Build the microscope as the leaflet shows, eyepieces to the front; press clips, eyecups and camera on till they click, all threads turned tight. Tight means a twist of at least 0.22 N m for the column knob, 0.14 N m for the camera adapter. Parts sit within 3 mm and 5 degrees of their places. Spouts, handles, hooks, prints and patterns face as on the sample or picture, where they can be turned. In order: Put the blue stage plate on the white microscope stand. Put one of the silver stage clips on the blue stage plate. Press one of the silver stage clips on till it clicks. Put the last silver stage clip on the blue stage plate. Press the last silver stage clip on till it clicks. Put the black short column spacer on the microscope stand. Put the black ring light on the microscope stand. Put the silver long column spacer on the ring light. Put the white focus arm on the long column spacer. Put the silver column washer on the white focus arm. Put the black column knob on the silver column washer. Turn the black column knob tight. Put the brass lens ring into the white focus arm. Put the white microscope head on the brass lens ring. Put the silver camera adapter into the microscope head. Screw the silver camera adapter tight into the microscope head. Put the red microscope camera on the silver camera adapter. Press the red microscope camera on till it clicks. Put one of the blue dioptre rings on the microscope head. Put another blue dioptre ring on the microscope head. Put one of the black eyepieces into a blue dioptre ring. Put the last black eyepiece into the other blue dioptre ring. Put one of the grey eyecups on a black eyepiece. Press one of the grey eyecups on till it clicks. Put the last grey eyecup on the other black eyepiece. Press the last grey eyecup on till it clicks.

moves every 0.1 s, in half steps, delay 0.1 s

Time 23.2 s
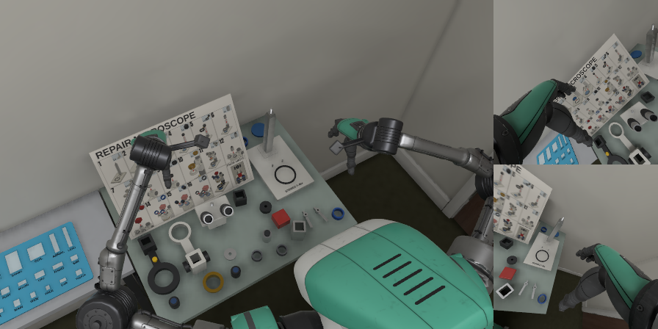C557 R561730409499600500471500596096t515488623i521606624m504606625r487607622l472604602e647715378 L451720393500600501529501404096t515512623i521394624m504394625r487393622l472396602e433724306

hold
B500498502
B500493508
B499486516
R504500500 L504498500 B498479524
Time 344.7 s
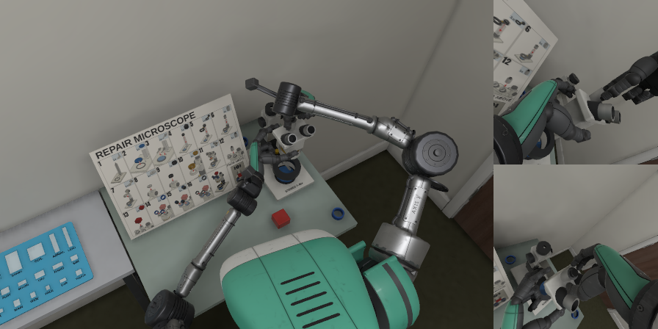C557 R532735438499600500552500586036t515522624i523572626m506572625r490540566l479539560e598697384 L527752433587501549549501413083t515502624i524405625m506404625r490460566l479460559e455780320

R499456491500494500500t500496500i500504499m500504500 L456498474499500502500
R498458480500484500500t500497500i500503500m500503500 L442496465498500506500
R498474468500474500500t500494500i500506500m500506500 L436490459495502515500e409464475
R499492460500468500500 L435486456491504525500e393434480
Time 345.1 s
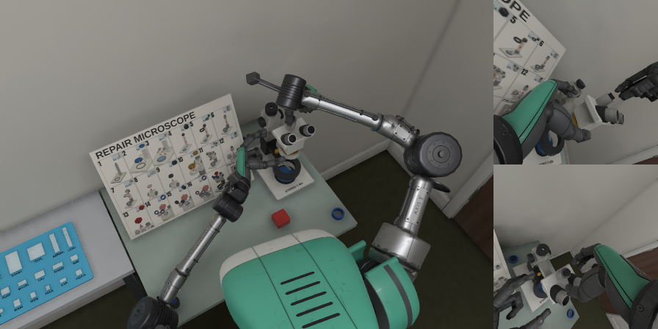C557 R532726435499600500545500589042t515518624i523576625m506576625r490540566l479539560e599695382 L517752427587505549549501413083t515502624i524405625m506404625r490460566l479460559e445779316

R498502457500464500500 L431484455490506530500
R496504456500462500500 L429482454486506533500
R497504454500462500500e538512483 L432482453486506535500
R497504454500462500500 L432482453486508535500
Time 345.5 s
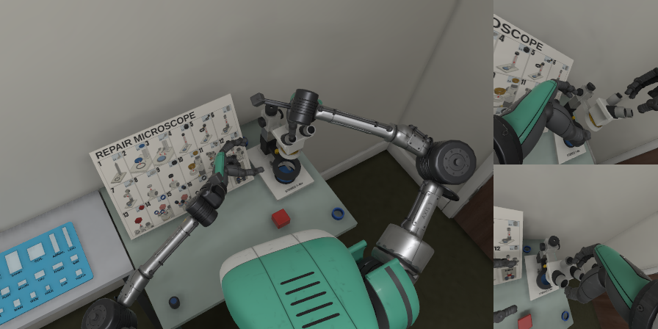C557 R531727427499600501523500597051t515514624i523580625m506580625r490540566l479539560e607698380 L504750419585525546546504412083t515502624i524405625m506404625r490460566l479460559e424764310

R497504453500462500500 L432482453485508537500
R499504455500462500500 L432482453485506537500
R499504455499462502500e530532493 L432484453486506535500e461424455
R497504454497462501500e527534495 L432484453486506535500
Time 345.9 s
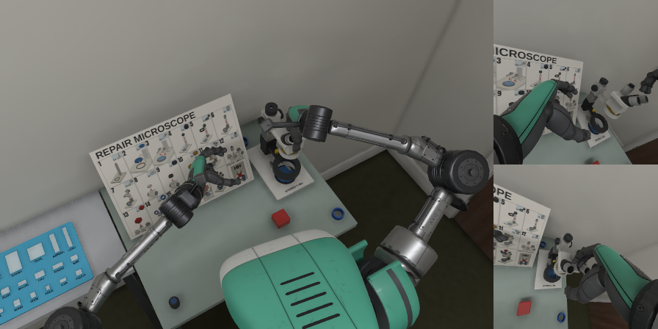C557 R531728416499600501491499600051t515514624i523580625m506580625r490540566l479539560e614702377 L487747407576553538541506409083t515502624i524405625m506404625r490460566l479460559e410745302

R496504456498462499500 L431482455486506535500
R497506459500462500500 L433484456485506537500
R499512461500462500500 L433486454485506537500
R499516466500462500500 L433484454486506535500
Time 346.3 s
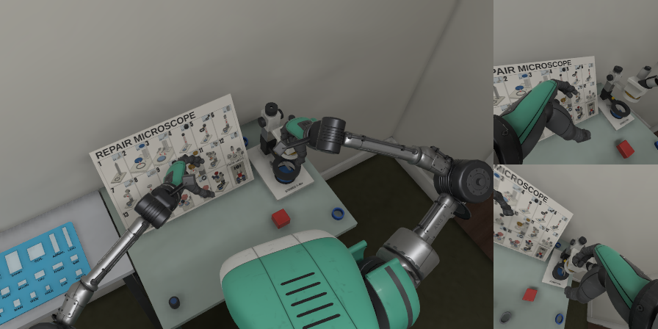C557 R530729407499600501464499593051t515514624i523580625m506580625r490540566l479539560e620708375 L472745397560575529536507407083t515502624i524405625m506404625r490460566l479460559e405733292

R498522474500462500500 L433484456486506535500
R496528480498462499500 L435486456486506535500
R497536484498462499500 L435486456486506535500
R498540489500462500500 L433486454486504535500e496472469
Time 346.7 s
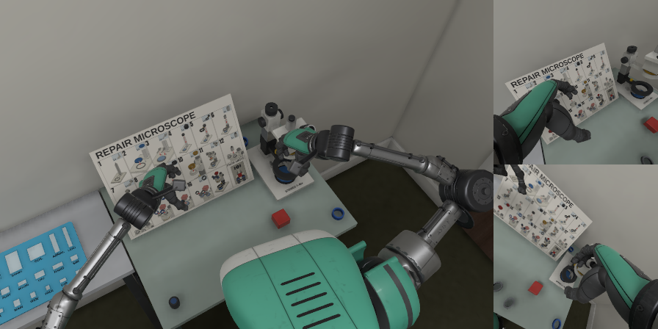C557 R529734402500600500439499579051t515514624i523580625m506580625r490540566l479539560e624714373 L457743386540590519531506405083t515502624i524405625m506404625r490460566l479460559e403727284

R500542494499462502500 L433486454486504535500
R500542494499462502500 L437488455484504533500
R499544496500462500500 L440488460487504531500
R498546495500462500500 L445490464488504530500
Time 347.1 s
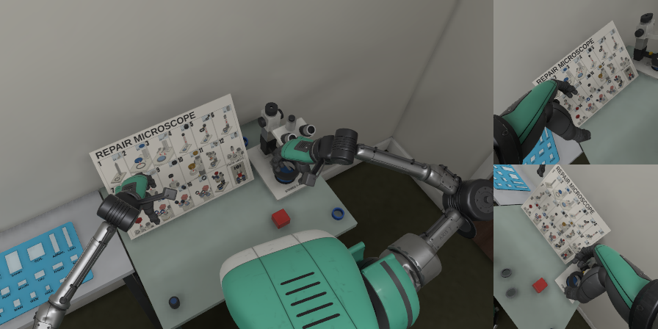C557 R529744400499600500419499559051t515514624i523580625m506580625r490540566l479539560e628721370 L442740376516598508527503404083t515502624i524405625m506404625r490460566l479460559e402723278

R498546495500462500500 L457492470490504524500
R498544495500462500500 L469494479492502516500
R499544496500462500500 L481498487496502511500
R499544496500462500500 L490498492
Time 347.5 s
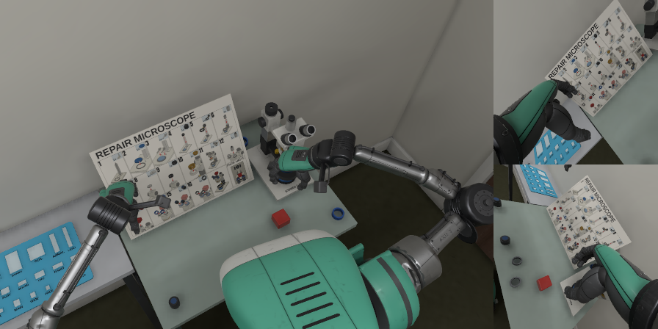C557 R528753399500600500406500533051t515514624i523580625m506580625r490540566l479539560e630725368 L433739370501600502524501403083t515502624i524405625m506404625r490460566l479460559e402722274

R499544496500462500500 L497500497499500504500
R498544493500462500500
R498544495500462500500
R499544496500462500500 L500498500
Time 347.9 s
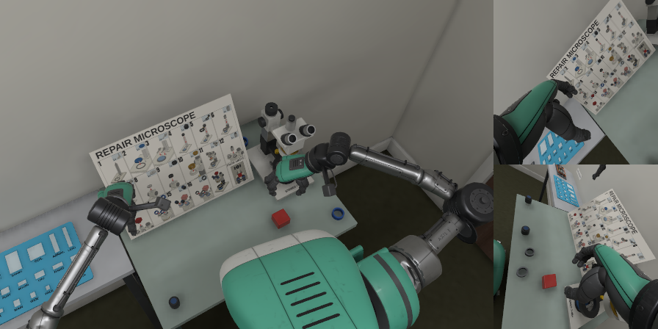C557 R528763398500600500400500506051t515514624i523580625m506580625r490540566l479539560e630726368 L432739370499600501524501403083t515502624i524405625m506404625r490460566l479460559e402721274

R499544496502462501500
R498544495502462501500e486494516
R498544495500462500500e485490520
R498544493500462500500e481490523
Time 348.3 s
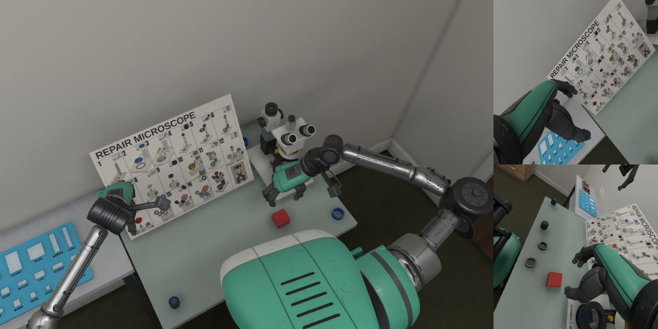C557 R528773397500600501403500477051t515514624i523580625m506580625r490540566l479539560e628726371 L432739370499600501524501403083t515502624i524405625m506404625r490460566l479460559e402721274

R499542496500464500500
R499538497500468500500
R499540496500478500500
R501542496500486500500
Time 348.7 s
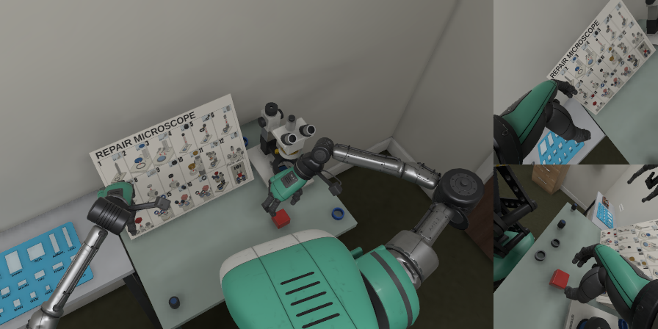C557 R527782396500600500411500454051t515514624i523580625m506580625r490540566l479539560e623725376 L432739370499600501524501403083t515502624i524405625m506404625r490460566l479460559e402721274

R501530498
R500516500
R500506500
hold
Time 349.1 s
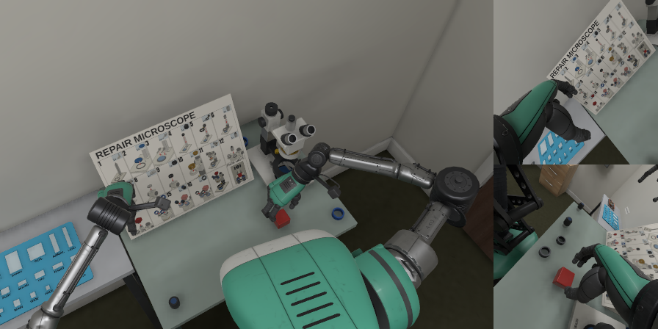C557 R527788396500600500413500450051t515514624i523580625m506580625r490540566l479539560e622725377 L432739370499600501524501403083t515502624i524405625m506404625r490460566l479460559e402721274

hold
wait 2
R500504500
R500512500
R500522500
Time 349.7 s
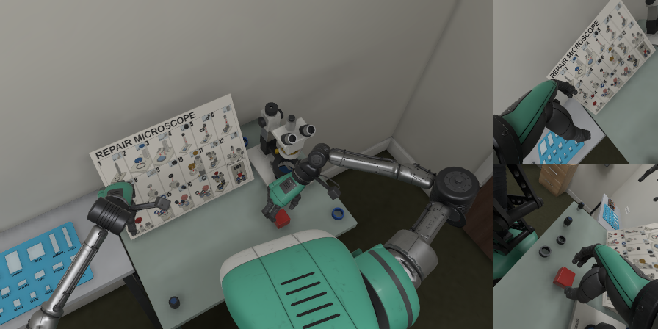C557 R527788396500600500413500450051t515514624i523580625m506580625r490540566l479539560e622726377 L432739370499600501524501403083t515502624i524405625m506404625r490460566l479460559e402721274

R502530501502500501500
R502534501
R501532498
R500524500
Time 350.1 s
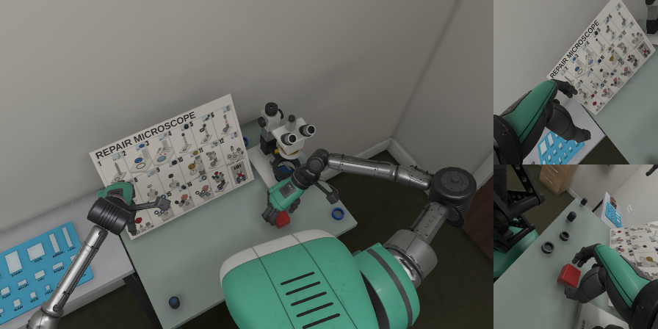C557 R527795396500600501413500450051t515514624i523580625m506580625r490540566l479539560e621727378 L432739370499600501524501403083t515502624i524405625m506404625r490460566l479460559e402721274

R500514500
hold
hold
Rt500504500i500497500m500497500
Rt500506500i500495500m500495500
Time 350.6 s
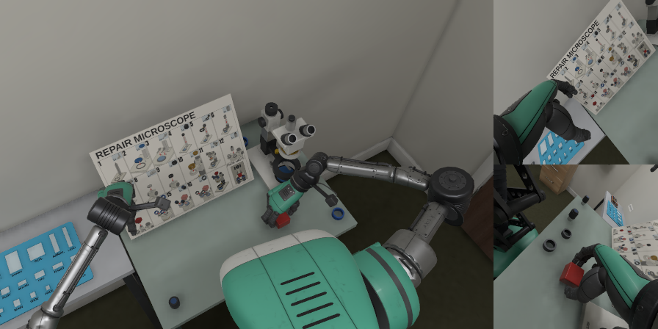C557 R527798396500600501413500450051t515514624i523580625m506580625r490540566l479539560e621727378 L432739370499600501524501403083t515502624i524405625m506404625r490460566l479460559e402721274

Rm500495500
Rt500504500i500496500m500495500
Rt500503500i500496500m500495500
Rt500503500i500496500m501500500
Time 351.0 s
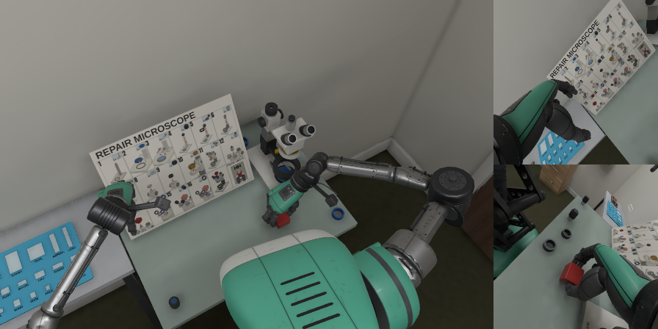C557 R527798396500600501413500450041t515519624i523575625m506575625r490540566l479539560e621727378 L432739370499600501524501403083t515502624i524405625m506404625r490460566l479460559e402721274

Rt500498500i500499500m500501500
Rt501504500m500498499r500500499
Rt501508499i500498500m500495499r500500497l500500498
Rt501512498i500496499m500493498l501500497
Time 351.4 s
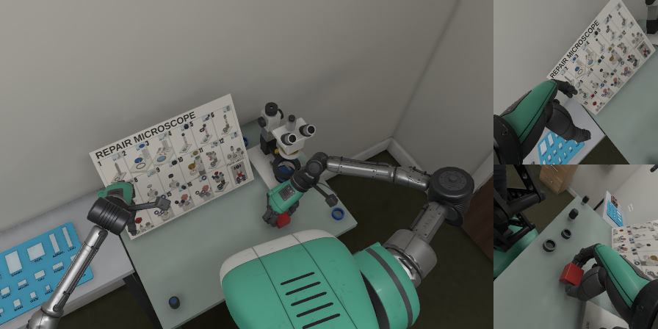C557 R527798396500600501413500450040t515519624i524574625m506574625r490540566l479539560e621727378 L432739370499600501524501403083t515502624i524405625m506404625r490460566l479460559e402721274

Rr500500497
Rt500511498i499494499m499493498r500500497l501501497
Rr500500497
Rm500493499r500500497l500500498
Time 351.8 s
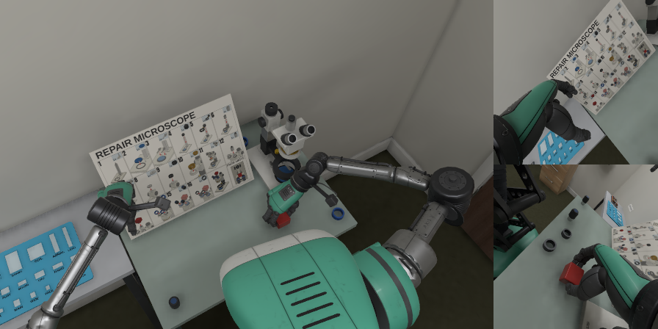C557 R527798396500600501413500450038t515521624i524573625m506573625r490540562l479540556e621727378 L432739370499600501524501403083t515502624i524405625m506404625r490460566l479460559e402721274

Rr500500497l500500498
hold
R500496500r500501497l500501498
R500490500
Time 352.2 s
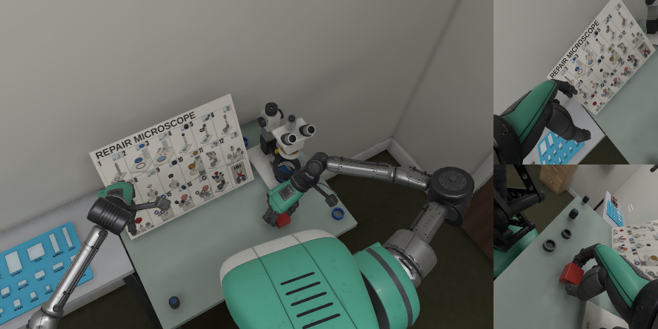C557 R527797396500600501413500450038t515520624i523573625m507573625r490540559l479540553e621727378 L432739370499600501524501403083t515502624i524405625m506404625r490460566l479460559e402721274

R500480500
R500468500500502500500r500501499l500501499
R501452503500508500500
R500440506500518500500
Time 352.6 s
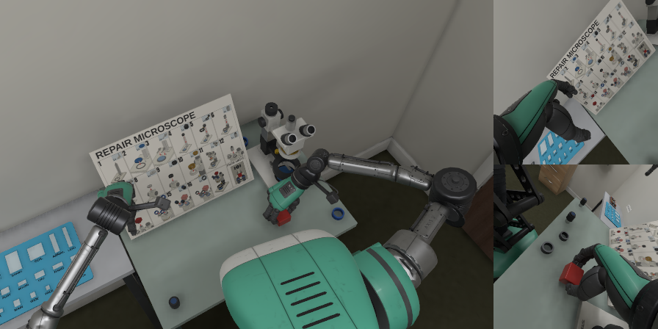C557 R527792396500600501413500452038t515520624i523573625m507573626r490541557l478541552e621727378 L432739370499600501524501403083t515502624i524405625m506404625r490460566l479460559e402721274

R501432509500526500500r499501499l500501499
R502426511500532500500
R501420511500534500500
R501418511500536500500
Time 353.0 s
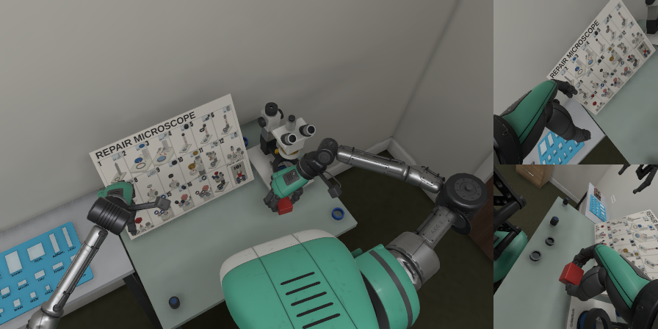C557 R528778398500600501405500470038t515520624i523573625m507573626r490542556l478542551e625726374 L432739370499600501524501403083t515502624i524405625m506404625r490460566l479460559e402721274

R501416511500536500500
R502416513498536499500
R502418513500536500500
R502418513500536500500e501480496 Le498500499
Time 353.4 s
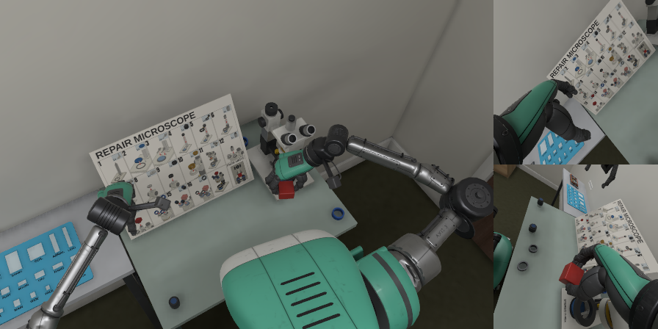C557 R528762400500600501400500493038t515520624i523573625m507573626r490542556l478542551e628725371 L432739370499600501524501403083t515502624i524405625m506404625r490460566l479460559e402721274

R501418511500536500500
R500416513500536500500
R502418513500536500500
R501420515500538500500
